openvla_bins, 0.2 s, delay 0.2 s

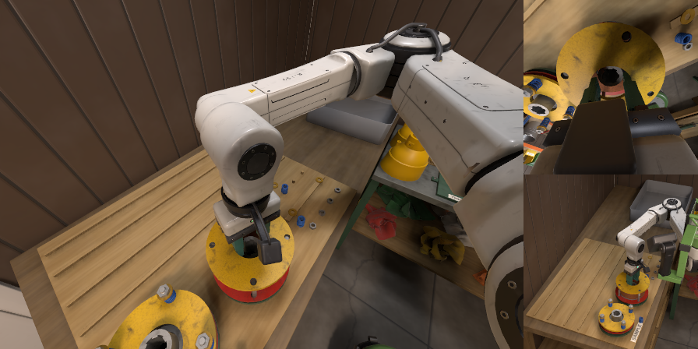R -22 128 376, 0 72 69, 85 -36 38, 42. Base. Camera 1303, 0 -72 -70

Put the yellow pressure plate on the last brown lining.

128 132 132 128 128 128 145 128 128 128
